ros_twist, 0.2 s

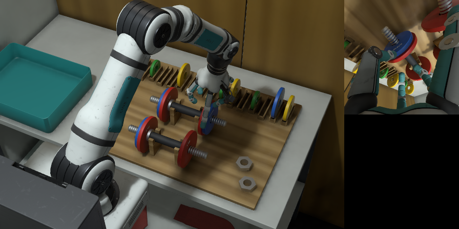R 611 -69 160, 0 20 -98, 0 98 20, 55, tips 0 -32 146, 113 -37 129, 22 31 147, -22 31 146, -113 -37 129. Base. Camera -482 -537 1354, 60 33 -73, 45 -89 -3

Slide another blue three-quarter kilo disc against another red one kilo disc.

twist: {linear: {x: 0.120, y: -0.127, z: 0.004}, angular: {x: -0.15, y: -0.15, z: -0.02}}
gripper: {position: 0.046}
thumb: {thumb_x: 0.000, thumb_y: -0.010, thumb_z: 0.002}
index: {index_x: 0.000, index_y: 0.000, index_z: 0.000}
middle: {middle_x: -0.020, middle_y: -0.031, middle_z: 0.000}
ring: {ring_x: 0.020, ring_y: -0.031, ring_z: 0.000}
little: {little_x: 0.000, little_y: 0.000, little_z: 0.000}
cmd_vel: {linear: {x: 0.000, y: 0.000}, angular: {z: 0.00}}
